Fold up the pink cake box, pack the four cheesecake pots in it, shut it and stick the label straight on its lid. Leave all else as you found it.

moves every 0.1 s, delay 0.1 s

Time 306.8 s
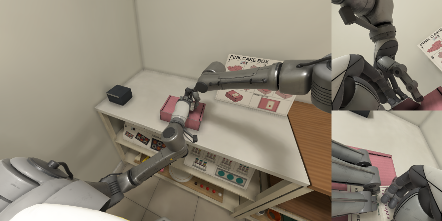C543 R535619388508599487447515584040t514523634i525579635m506579635r489579631e586533303 L526614376524557578483582445020t515469635i525432636m506432636r489432631e441646286 E525543

L494496483
Ri501513502 L493492477e494502490
Rm500507503 L490487473t500501499i500497500m500497500r500497500e493502489
L486484472t500499499i500499500m500499500r500499500e491502488
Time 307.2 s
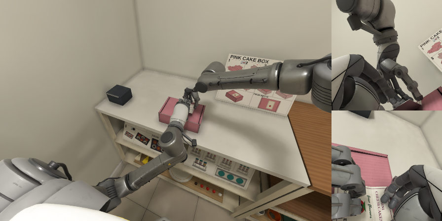C543 R534619387508599487447515583040t514523634i526579635m507579635r489579631e586533303 L523612369524557579483582446023t515471635i525432636m506432636r489431631e439647281 E525543

Ri500511502 L476480475t500502499i500496500m500496500r500496500e485501490
Ri500508501 L467480483i500496500m500496500r500496500e478499494
Ri500507501m500503501 L468483490i500496500e478497497
Ri500506501m500502501 L475487494
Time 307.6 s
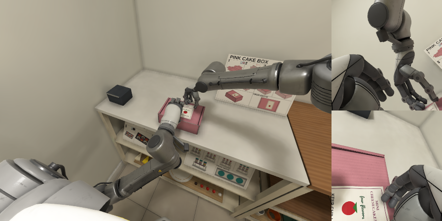C543 R535619388508599488447515584043t514523634i525582636m506581636r489579631e587533304 L511604361524557578483582446029t515472634i525427636m506427636r489426631e430647278 E525543

Ri500506501 L487493498
Ri500505501m500502501 L496498499
hold
Ri500505501 L501500500
Ri500504501m501502500
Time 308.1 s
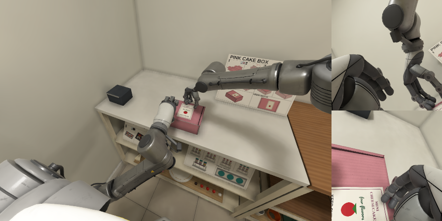C543 R534619388508599488447514584041t514523634i525581636m506580636r489579631e587533303 L508602360524557579483582446030t515472634i525426636m506427636r489426631e428647278 E525543

hold
L501500500
Ri499504501
Ri499504501m500501500
Ri500503501
Ri500503501m500500501
hold
R503508496i500503501m499499500 L497499501499500500500t499503501i500497500m500496500r500496500
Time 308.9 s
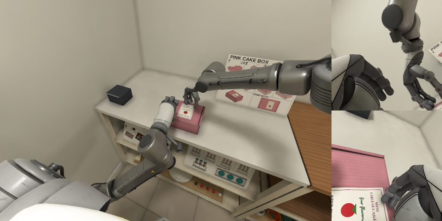C543 R534619388508599488447514584041t514523634i525580636m507580636r489579631e587533303 L508602360524557579483582445030t515472634i525426636m506427636r489426631e428647278 E525543

R503503495i500503501 L489498504499501500500
R501498492i500502501 L477496508498502501500
R497494486m500499500 L463493513496502502500t499504500i500496500m500496500r500496500e461486513
R494495482i500498500 L454491516496502502500t500501500i500498500m500499500r500499500e450479515
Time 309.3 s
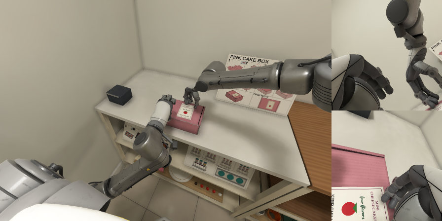C543 R534618386508599486447516584042t514523634i525583637m506579636r489579631e587530302 L501602362525560576481580443036t514475635i525423636m507423636r489422631e418644280 E525543

R494501484i500497499 L450490516496503502500t499504500i500496500m500496500r500496500e444474512
R497508488i500497499 L449490516495503502500t500501500i500499500m500499500r500499500e443470508
R499509494 L450491517495502502500t499504500i500496500m500496500r500496500e444465504
R501506496 L452491518495502502500t500501500i500499500m500499500r500499500e445461500
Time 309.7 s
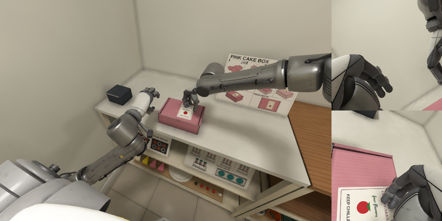C543 R532619381509599486448517584040t514523634i524579636m506579636r489579631e588528301 L480598370527566570476575439043t514479635i525420636m507419636r489419631e394630283 E525543

R501501495 L455492517496502502500t499504500i500496500m500496500r500497500e451461495
R499497491 L462493513497502501500t499506500i500494500m500494500r500494500e462466494
R496493485e498488498 L475495508498501501500t499506500i500494500r500494500
R495494483 L487496503
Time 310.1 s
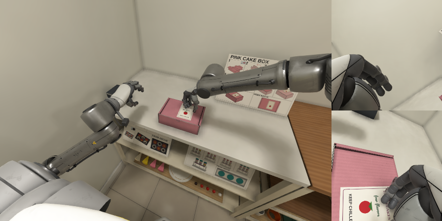C543 R532618379509599486448517583040t514523634i525579636m506578636r489579631e589525300 L462596376528570565472571435054t513484635i525414636m507413636r489413631e376616280 E525543

R496502486
R497509490
R499509495
R500504496
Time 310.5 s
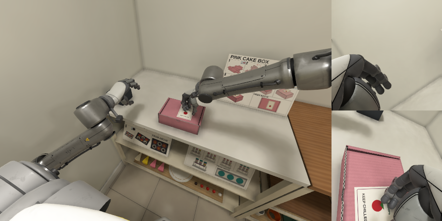C543 R530619375509599486448517583040t514523634i525579636m506578636r489579631e589524300 L460595377528571565472571435058t512486635i525412636m507412636r489411631e375615280 E525543

R500499495
R498495491
R495493486i501500500
R494495484
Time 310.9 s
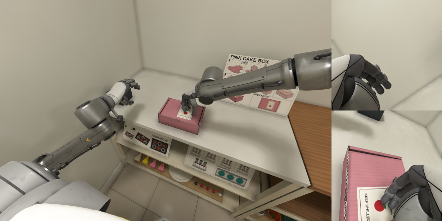C543 R529618372509599486448517583040t514523634i525579636m506578636r489579631e589521299 L460595377528571565472571435058t512486635i525412636m507412636r489411631e376615280 E525543

R496503487
R498509492
R499509496e496505503
R500503496
